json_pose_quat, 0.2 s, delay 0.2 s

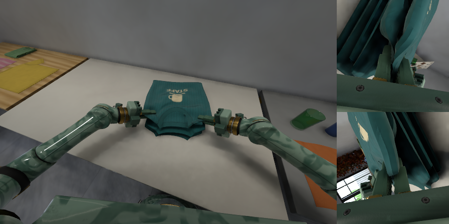R 471 -118 68, 47 76 -44, -29 -34 -90, 6. L 481 108 67, 46 -77 -44, 27 -35 90, 8. Base. Camera 166 6 487, 62 5 -78, 8 -100 0
{"right": {"position": [0.471, -0.118, 0.068], "rotation": [0.514, -0.808, 0.259, -0.128], "gripper": 0.006}, "left": {"position": [0.481, 0.108, 0.067], "rotation": [0.513, 0.812, 0.249, 0.127], "gripper": 0.008}, "base": [0.000, 0.000, 0.000]}

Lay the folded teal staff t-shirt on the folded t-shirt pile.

{"right": {"position": [0.468, -0.116, 0.063], "rotation": [0.519, -0.805, 0.251, -0.141], "gripper": 0.007}, "left": {"position": [0.480, 0.110, 0.063], "rotation": [0.520, 0.808, 0.238, 0.143], "gripper": 0.004}}
